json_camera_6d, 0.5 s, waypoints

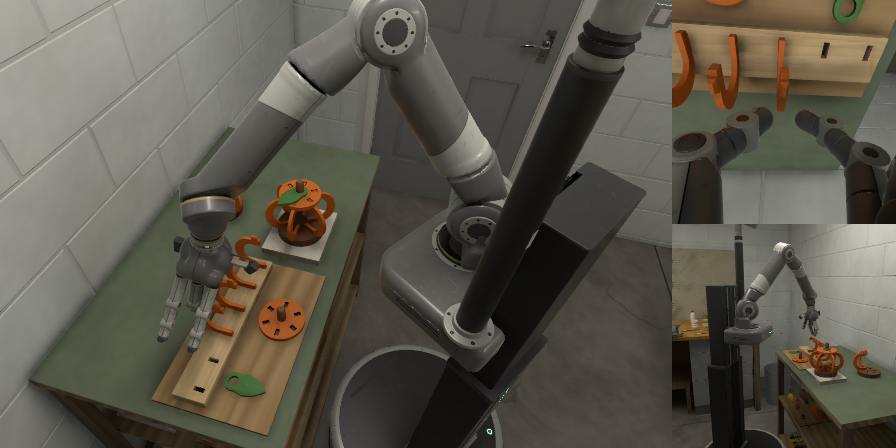R -276 151 931, -21 68 70, -24 66 -72, 21, tips 0 -23 176, 30 122 159, 0 21 178, -30 122 159. Base. Camera 971, 4 -69 -72
{"arm": {"position": [-0.276, 0.151, 0.931], "rotation": [0.948, 0.318, -0.024, -0.238, 0.656, -0.716], "gripper": 0.021, "thumb": [0.000, -0.023, 0.176], "index": [0.030, 0.122, 0.159], "middle": [0.000, 0.021, 0.178], "ring": [-0.030, 0.122, 0.159]}, "base": [0.000, 0.000, 0.000]}

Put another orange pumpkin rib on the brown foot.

{"arm": {"position": [-0.277, 0.170, 0.952], "rotation": [0.947, 0.321, -0.026, -0.241, 0.654, -0.717], "gripper": 0.021, "thumb": [0.000, -0.023, 0.176], "index": [0.030, 0.125, 0.157], "middle": [0.000, 0.022, 0.178], "ring": [-0.030, 0.126, 0.156]}, "base": [0.000, 0.000, 0.000]}
